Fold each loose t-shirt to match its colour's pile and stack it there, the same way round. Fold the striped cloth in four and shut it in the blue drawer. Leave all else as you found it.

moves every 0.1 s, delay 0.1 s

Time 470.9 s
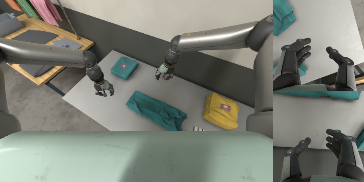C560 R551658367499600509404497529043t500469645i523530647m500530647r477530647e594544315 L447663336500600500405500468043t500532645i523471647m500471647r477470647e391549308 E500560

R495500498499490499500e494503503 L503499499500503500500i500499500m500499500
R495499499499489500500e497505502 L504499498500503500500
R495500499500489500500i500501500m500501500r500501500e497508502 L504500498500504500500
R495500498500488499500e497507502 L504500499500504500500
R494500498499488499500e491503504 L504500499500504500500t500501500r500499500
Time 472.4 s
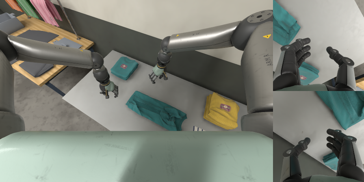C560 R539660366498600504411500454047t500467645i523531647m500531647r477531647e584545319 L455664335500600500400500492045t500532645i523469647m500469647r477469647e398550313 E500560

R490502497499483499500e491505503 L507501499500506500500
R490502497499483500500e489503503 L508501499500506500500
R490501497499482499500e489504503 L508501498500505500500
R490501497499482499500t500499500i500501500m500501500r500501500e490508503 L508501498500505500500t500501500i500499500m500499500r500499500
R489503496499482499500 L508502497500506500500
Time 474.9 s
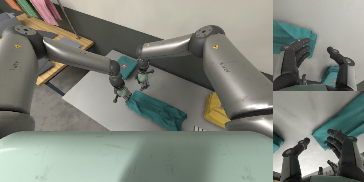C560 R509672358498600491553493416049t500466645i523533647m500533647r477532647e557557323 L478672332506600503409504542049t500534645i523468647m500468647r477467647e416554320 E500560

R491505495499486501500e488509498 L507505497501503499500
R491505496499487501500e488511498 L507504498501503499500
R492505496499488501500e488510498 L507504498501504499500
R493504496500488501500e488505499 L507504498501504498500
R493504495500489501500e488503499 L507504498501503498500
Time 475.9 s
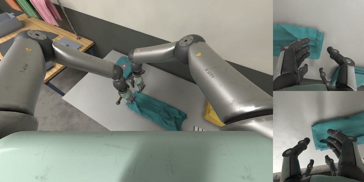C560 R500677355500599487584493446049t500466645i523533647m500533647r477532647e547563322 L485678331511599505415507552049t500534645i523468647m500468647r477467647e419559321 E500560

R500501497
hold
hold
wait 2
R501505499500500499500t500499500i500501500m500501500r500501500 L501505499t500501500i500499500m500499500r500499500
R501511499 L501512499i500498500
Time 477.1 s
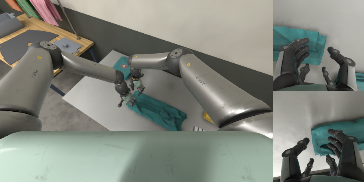C560 R500689355502599486585491447053t500464645i523535647m500535647r477535647e541575318 L486689330513599504415508552053t500536645i523465647m500465647r477465647e421568320 E500560

R501513498e489516492 L501513499e500516498
R501507498m500501500e492511495 L501507499e500510499
hold
L501499499
hold
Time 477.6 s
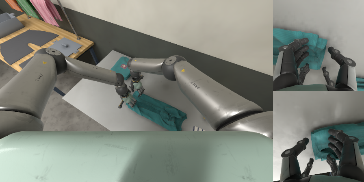C560 R500693354502599486585491447055t500463645i523536647m500536647r477536647e539579317 L486693331513599504415509552055t500537645i523464647m500464647r477464647e421572319 E500560

hold
R501500498 L501500499
R501502498 L501501499
R501503498 L501501499
R501502498 L500501499
R501502498 L500502499
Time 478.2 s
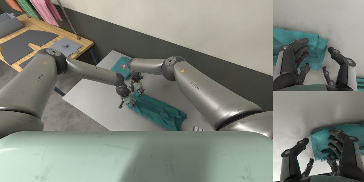C560 R500694354502599486585491447055t500463645i523536647m500536647r477536647e539580316 L486694331513599504415509552055t500537645i523464647m500464647r477464647e421573319 E500560

R501502498 L501502499
R501502498 L501502499
R502503497 L501502499
R502503497 L501502499
R502503497500500499500 L501502500
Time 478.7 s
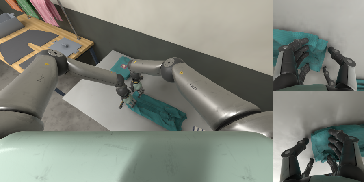C560 R500696355501599487585492447055t500463645i523536647m500536647r477536647e539581316 L487695331513599504415509552055t500537645i523464647m500464647r477464647e421574319 E500560

L501502500
R502502497 L501502500
Rt500498500
hold
hold
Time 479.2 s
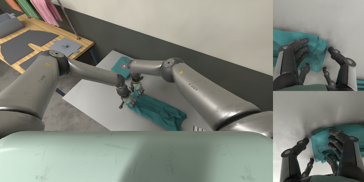C560 R500696355502599487585492447055t500463644i523536647m500536647r477536647e538581316 L487696331512599504415508552055t500537645i523464647m500464647r477464647e422575320 E500560

Rt500500501 L501502499t500499500i500501500m500501500r500501500
R503502497t500504500i500498500m500498500r500498500 Lt500496500i500502500m500503500r500502500
R503502496t500510499i500495499m500495499r500494499 L502501499t500490499i500506499m500506499r500506499
R504502496t500519496i500490498m500490498r500490498 L503501498t500481496i500510498m500510498r500510498
R505502496t500519496i500490499m500490499r500490499 Lt500481496i500510498m500510498r500510498
R504501496t500522494i500486498m500487498r500487498 L502500498t500482495i500511498m500511498r500511498
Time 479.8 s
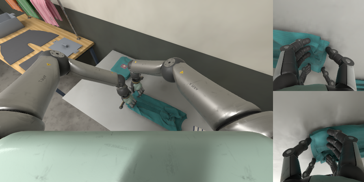C560 R501696354502599487585491447033t500477642i523529645m500528645r477527645e539581316 L487696330513599504415509552032t500523642i523473645m500473645r477473645e422575319 E500560

R503500496t500517495i500487498m500488498r500488498 L501500498t500485496i500511499m500511499r500511499
R502501497t500511498i500489499m500490499 L501501498t500491498i500509499m500509499
R502501497t500505500i500492500m500493500r500494500 L502501498t500494500i500507500m500507500r500506500
R502501497t500499502i500496501m500497501 Lt500499501
R502502497t500498502i500497501m500497500 L501502499t500500502i500503501r500503501
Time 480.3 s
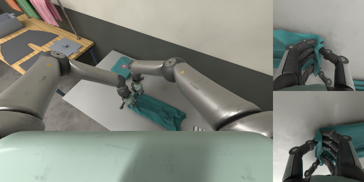C560 R502696354503599487584490447006t500491639i523516644m500515644r477515644e540581317 L488696330513599504415509552007t500509640i523484644m500484645r477485644e423575320 E500560

R502502497t500497503i500499501m500499501r500499501 L501502499t500502502
Rt500500501i500498500m500498500r500498500 L501502499t500499501i500503501m500503500r500503500
R502502497i500498501r500498500 L501502499t500498500m500503500
Rt500507497i500495500m500495499r500495499 L501502499t500492497i500505499m500506499r500505498
R502502497t500509497i500495500m500494499r500495499 L501502498t500491497i500506499m500506499r500505499
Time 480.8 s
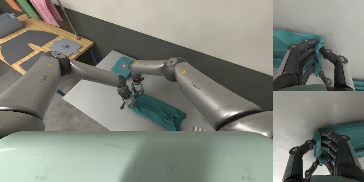C560 R502696353503599487584490447005t500490641i523512644m500513645r477512644e541581317 L489696330513599504415509552005t500509641i523488644m500487645r477488644e423576320 E500560

R502502497t500513494i500493498m500492498r500493498 L501502498t500487494i500508498m500509498r500507498
R502502497t500513494i500492498m500491497r500493498 L502502498t500487494i500507498m500510497r500507498
R502502497t500513494m500490497r500493498 Lt500487494i500507498m500511497r500507498
R503502497i500494499 L502502498
Ri500494499m500489497 Lt500487494i500505499r500506498
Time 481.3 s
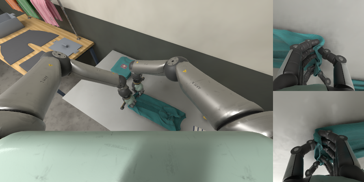C560 R503696353503599487585491447001t500494641i523507643m500513645r477507644e542581317 L490696329513599504415509552002t500507641i523494643m500487645r477492644e424576320 E500560

Rt500513493r500495498 Lt500486493m500512496r500506498
Ri500494498m500488496 L501502498i500505499r500507498
Rt500514493r500494498 Lm500513496
Lr500507497
Lt500485493
hold
Ri500494498m500487496 Lt500485492i500505498m500514495
Lt500485492r500507497
Rt500515492
Rr500494498
hold
R503500497500500501500 L502499497500501501500
R506495496501500502500 L504494496501501502500
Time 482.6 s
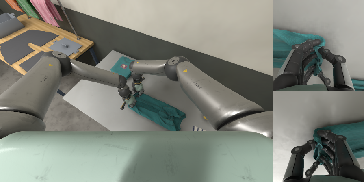C560 R503696353503599487585491447001t500494641i523505643m500513646r477505644e544580318 L490696329513599504415509552002t500506641i523497643m500487646r477493644e424576320 E500560

R508489495501500503500i500495498m500486495 L506488495502500503500
R510484494502500504500i500496499r500495498 L508483494502500504500t500485492r500507497
R511481493502500505500t500514492m500485494 L509481493502500505500m500515495
R511480493503500505500i500497499 L510480492503500505500
R512480492503500505500m500484494r500496498 L511479492503500505500r500507497
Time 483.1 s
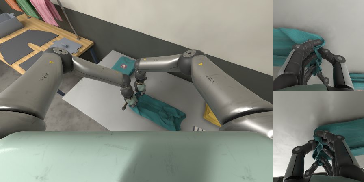C560 R507689350496599490585498447000t500496641i523501643m500514647r477503643e561573321 L493689326507599508415502553002t500506642i523499642m500486647r477494644e429571321 E500560

R512479492503500506500 L511480493503500505500t500485491i500503499m500516494
R513479492503500506500 L512480492503500506500
R513480492503500505500r500496498 L513480492504500506500t500484491e527488504
R513482493503500505500 L512482492503500505500r500507497e526487503
R511483493502500505500t500514492 L511484493503500505500e526491501
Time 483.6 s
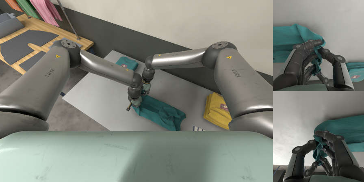C560 R513678346486599496585510448000t500496641i523501642m500514647r477502643e581566319 L499677323497599514416490553002t500506642i523500642m500486647r477494644e442565323 E500560

R510485493502500504500 L510486493503500505500
R509487494502500504500 L509488494502500504500r500508497
R506491495i500497499 L507491495
R502496498501500501500 L503495497501500501500
R499499499
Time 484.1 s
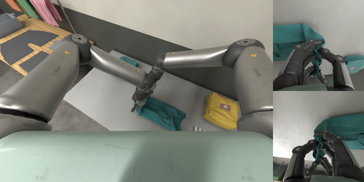C560 R518671343479598500584517448000t500496641i523500642m500514647r477501643e591563317 L503671320491598518417483553002t500506642i523500642m500486647r477495644e450562324 E500560

hold
L498500499
hold
hold
L499500499
R499500500
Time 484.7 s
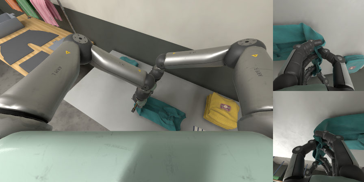C560 R518671343479598500584518448000t500496641i523500642m500514647r477501643e591563316 L503671320491598518417482553002t500506642i523500642m500486647r477495644e450562323 E500560

hold
hold
hold
B499498500
B494490500
B488480500
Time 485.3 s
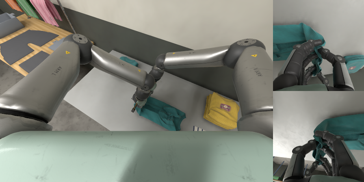C560 R518672343480598500584517448000t500496641i523500642m500514647r477501643e593563316 L504672320491598518417483553002t500506642i523500642m500486647r477495644e452562322 E500560

B482470500
L504498496 B477461499
B472453498
R502499499r500497499 B469448499
B468446499
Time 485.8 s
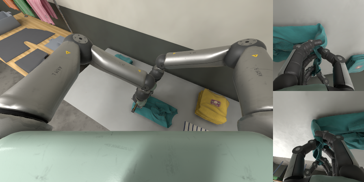C560 R518671343480598500584518448000t500496641i523500642m500514647r477501643e595563314 L504671320491598518417483553002t500506642i523500642m500486647r477495644e454562321 E500560

B468445499
Rm500483494 B468447499
B470450499
B474455499
Rt500515492r500497499 B478462499
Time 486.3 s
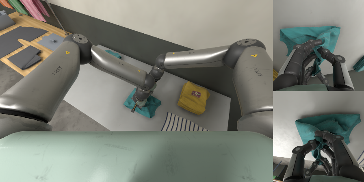C560 R517671344479598500584518448000t500496641i523500642m500514647r477501643e593563316 L503671321491598518417482552002t500506642i523500642m500486647r477495644e452562323 E500560

B483471499
Rr500496498 B489481499
Rt500515491i500498499 B495491500
Ri500497499m500482493
hold
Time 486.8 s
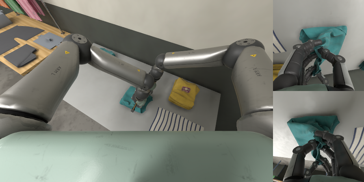C560 R517672344479598500584518448000t500497642i523500642m500514647r477500643e589563318 L502671321490598518417482552002t500506642i523500642m500486647r477495644e448562324 E500560

hold
hold
hold
hold
hold
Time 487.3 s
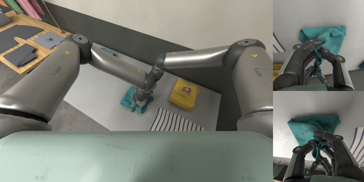C560 R518671343479598500584518448000t500497642i523499642m500514647r477500643e591563317 L503671320491598518417482552002t500506642i523500642m500486647r477495644e450562323 E500560

hold
hold
hold
hold
hold
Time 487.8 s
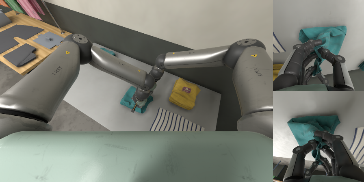C560 R518672344479598500584518448000t500497642i523499642m500514647r477500643e591563316 L503671320491598518417482553002t500506642i523500642m500486647r477495644e450562323 E500560

R501503498502500502500 L501502498501500502500
R502507498503500504500 L502506497502500503500
R504510497503500506500 L504509497503499504500
R505512497504500507500 L505511497504499505500
R506513497506500508500 L505513496504500506500
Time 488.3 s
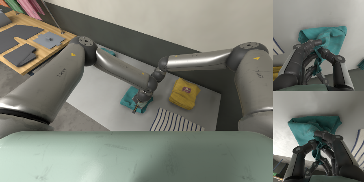C560 R519675343473596504582525449000t500497642i523498642m500514647r477500643e598567313 L504675320486597521417477551002t500506642i523500642m500486647r477495644e458566322 E500560

R505514496506500509500 L504514495504500506500
R504514497506500509500 L504514496504499506500
R504515497505500509500 L504515496504499506500
R504515497505500508500 L503514496504500506500
R504514497505500507500 L502513497504500505500
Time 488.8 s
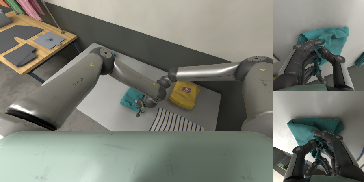C560 R521683342458590513577543453000t500497642i523498642m500514647r477500643e608575305 L507683318474593528420464548002t500506642i523500642m500486647r477495644e472573316 E500560

R503512498504500506500 L501512497503500505500
R502509499504500506500 L501510498502500504500
R501505499 L500506498502500502500m500516494
hold
L499499499
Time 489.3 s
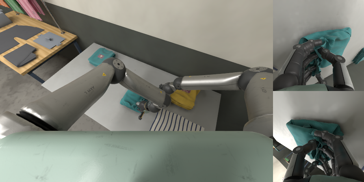C560 R522688342450584519573553456000t500497642i523498642m500514647r477500642e611579301 L507688318468589532423456547002t500506642i523500642m500486647r477495644e478578312 E500560

hold
L499499499
R499499499
hold
R500499499 L500500498499500499500
R502500498 L503501495499500498500
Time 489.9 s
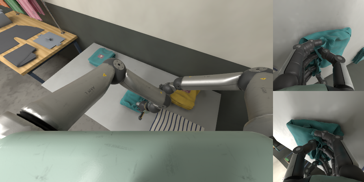C560 R522688342450584519572553456000t500497642i523498642m500514647r477500642e611579301 L508688318469590531423457547002t500506642i523500642m500486647r477495644e478578312 E500560

R504501497 L504501494499500497500
R504501497 L505501493498501497500
R503501498 L503501495
L501500497499500499500
hold
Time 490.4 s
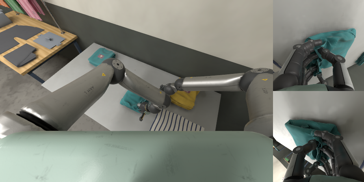C560 R524689341450584519573553456000t500497642i523498642m500514647r477500642e612579300 L510689316472592529422461548002t500506642i523500642m500486647r477495644e477578313 E500560

hold
R500499499
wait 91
L499499498
R500499500500501500500t500511494i500501501m500485495r500499500 Lt500489494i500499501m500513495r500504498
Rt500499500i500509503m500493498r500507503 L500499498t500499500i500492503m500506498r500498501
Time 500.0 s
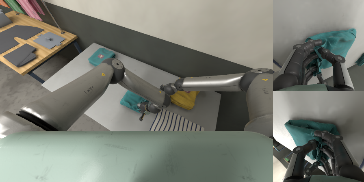C560 R524689341450584519572553456000t500497642i523498642m500514647r477500642e612579300 L510689315472592529422461548002t500506642i523500642m500486647r477495644e477578313 E500560

R500499499t500493503i500511504m500496499r500510504 Lt500507502i500488504m500502499r500494502
Rt500488503i500514504m500500499r500513503 Lt500512503i500485504m500498500r500490502
R500499498t500491503i500508502m500498499r500508502 L499499498t500508502i500492502m500501499r500495501
Rt500490502i500506501m500502500r500506501 Lt500509502i500494501m500497500r500495501
R500499499t500492500i500506500m500506500r500506500 L500499499t500507501i500494500m500495500r500495500
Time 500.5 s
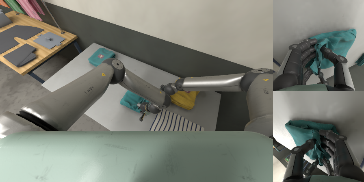C560 R525689341450584519572553455008t500487645i523512647m500512647r477513647e613579299 L510689315472592529422461549011t500515645i523486647m500486646r477486647e477578313 E500560

Ri500506500m500507500r500506500 Lt500505500i500495500
hold
Rt500498500
hold
hold
hold
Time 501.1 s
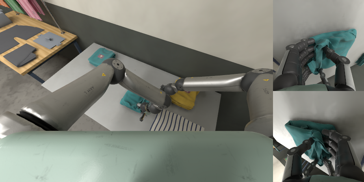C560 R525689341450584519572553455021t500480645i523519647m500519647r477519647e613579299 L511689315472592529422461548022t500521645i523481647m500481647r477481647e477578312 E500560

hold
L499498499
hold
L499499500
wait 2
R503498496499500499500 L502499497500499499500
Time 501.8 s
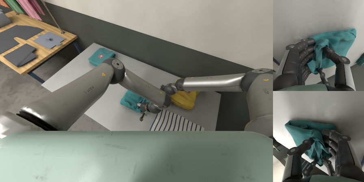C560 R525689341450584519572553455021t500480645i523519647m500519647r477519647e613579299 L511689315472592529422461548022t500521645i523481647m500481647r477481647e477578313 E500560

R508498493499500498500 L506499495499499498500
R511498492499500498500 L508498493499500497500
R511497491498500498500 L509498493499500497500
R511497491498500497500 L509498494498500497500
R510496492498499496500t500499500i500501500m500501500 L508498493497500496500
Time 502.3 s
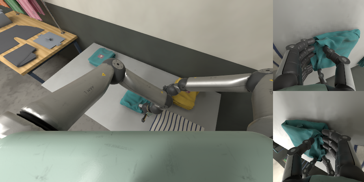C560 R531688337453587516574549454021t500480645i523519647m500519647r477519647e616577297 L515688312476594526420466549022t500521645i523481647m500481647r477481647e477578312 E500560

R507495493498499496500 L507497494498500495500
R505494495497500495500t500498500i500502500m500501500r500501500 L507496495498500495500t500501500i500499500m500499500r500499500
R505493495497500494500m500501500 L506495495498500496500e497495503
R504491495497500494500m500501500r500502500 L505493495497500496500i500499500m500498500r500498500e496493504
R503489496497500495500t500499500i500501500m500501500 L504491496498500496500t500501500i500499500
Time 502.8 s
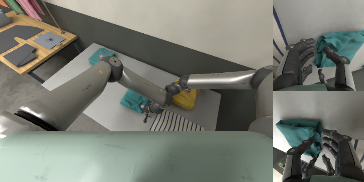C560 R535685334461591512578539452025t500478645i523521647m500520647r477520647e616572299 L520686310484596522417475550024t500522645i523480647m500480647r477480647e475576314 E500560

R502488496496500495500t500499500i500501500m500502500 L503488497498500496500t500501500i500499500
R502487497497500495500t500499500i500501500r500501500e493488509 L503487497498500496500t500502500i500498500m500499500r500499500
R501487498497500495500t500499500i500501500 L502486497498500497500m500499500r500499500
R500487498497500495500t500498500i500501500m500501500r500501500 L501486498498500497500m500498500r500498500
R500487498497500495500i500501500 L501485498498500497500t500501500i500499500
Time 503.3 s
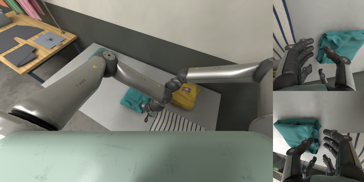C560 R537679333470595506581529450028t500477645i523522647m500522647r477522647e614566302 L522679309490598518416482551027t500523645i523478647m500478647r477478647e470572317 E500560

R500488499498500496500i500501500m500501500r500501500 L500487498498500497500t500501500i500499500
R499490499498500497500 L499489499
R499494499499500498500 L499493499
L499497499
hold
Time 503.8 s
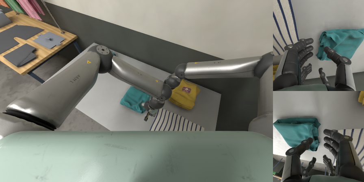C560 R537675333474597504583524449030t500475645i523523647m500523647r477523647e612564304 L522675308493598517415485551029t500524645i523477647m500477647r477477647e467569319 E500560

hold
B500501500
B504507500
B511518500
B519531499
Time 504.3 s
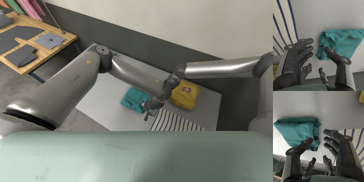C560 R536675333474596504583524449030t500475645i523523647m500523647r477523647e610564306 L521675309492598517416485551029t500524645i523477647m500477647r477477647e465569320 E500560

B525541499
B528547500
B530549500
B527545499
L504499496500500500500 B523538499
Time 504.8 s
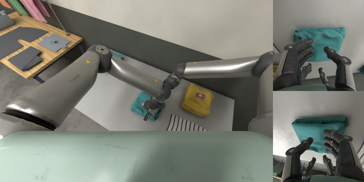C560 R538675332475597503583523449030t500475645i523523647m500523647r477523647e614564303 L522675308493598516415486551029t500524645i523477647m500477647r477477647e469569318 E500560

B517528499
B509514500
hold
hold
hold
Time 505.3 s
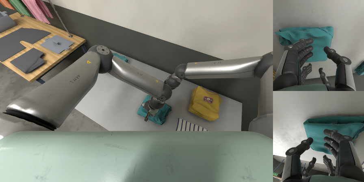C560 R537675332474597504583524449030t500475645i523523647m500523647r477523647e613563304 L522675308493598516415486551029t500524645i523477647m500477647r477477647e468569318 E500560

hold
hold
hold
hold
hold
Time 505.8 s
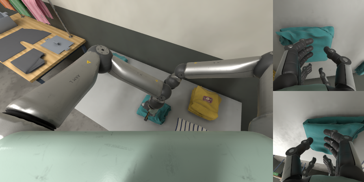C560 R537675333474597503583524449030t500475645i523523647m500523647r477523647e612564304 L522675308493598516415486551029t500524645i523477647m500477647r477477647e467569319 E500560

hold
R493501502498500497500t500498500i500502500m500502500r500502500 L493501502499500498500t500502500i500498500m500498500r500498500
R486503506496500493500t500499500i500501500m500501500 L486503505497500495500i500499500m500499500r500499500
R480505509494500490500t500496500i500504500m500504500r500504500 L480505508496500493500t500505500i500496500m500496500r500496500
R478505510493500489500t500499500i500501500m500501500r500501500 L478506509495500491500t500501500i500499500m500499500r500499500
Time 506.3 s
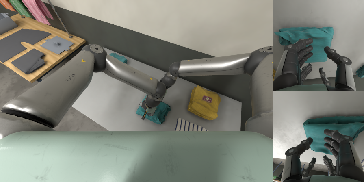C560 R532677335483598498584514448033t500474645i523524647m500525647r477525647e601564312 L517677311499599513415492552033t500526645i523475647m500476647r477476647e457570321 E500560

R479505509493499488500t500496500i500504500m500504500r500504500 L478506509495500491500t500504500i500496500m500496500r500496500
R480505509494499488500t500499500i500501500m500501500r500501500 L480505508496500492500t500501500i500499500m500499500r500499500
R483505507495500490500t500496500i500504500m500504500r500504500 L483505506496500493500t500504500i500496500m500496500r500496500
R486504505496500492500t500495500i500505500m500505500r500505500 L486504505496500494500t500505500i500495500m500495500r500495500
R492501503497500495500t500495500 L492502503
